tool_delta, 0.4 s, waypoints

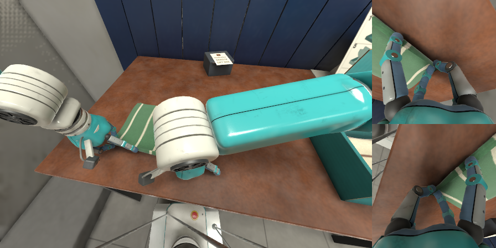R 9 333 122, 6 98 20, 29 -21 94, 0, tips 0 -4 122, 76 0 122, 0 7 123, -76 0 122. L -222 331 186, 5 98 19, -29 19 -94, 0, tips 0 7 124, 76 0 122, 0 -6 123, -75 0 122. Base. Head 0 52. Camera 351, 0 79 61, 100 0 0

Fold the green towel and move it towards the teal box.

R495493499503500500501t500515490i500500500m500476483r499500500 L504508498496500500501t500482488i500500500m500523483r499500500 B500500500
